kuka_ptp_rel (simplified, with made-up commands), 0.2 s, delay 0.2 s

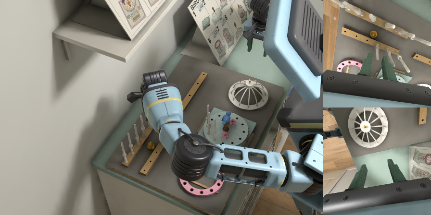R joints 133 58 -88 124 103 -97 -24, 416 -252 978, 0 0 -100, 100 1 0, 52. L joints 137 32 -107 82 106 -85 57, 586 195 949, -1 0 -100, 17 -99 0, 24. Torso joints 366. Base. Camera 41 997 2196, 35 -53 -77, -87 -49 -6

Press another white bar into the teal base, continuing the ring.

R: PTP_REL {A1 0.01, A2 -0.02, A3 0.01, A4 -0.06, A5 0.01, A6 -0.02, A7 -0.03}
L: PTP_REL {A1 -0.23, A2 0.07, A3 -0.02, A4 0.00, A5 -0.18, A6 0.16, A7 -0.04}
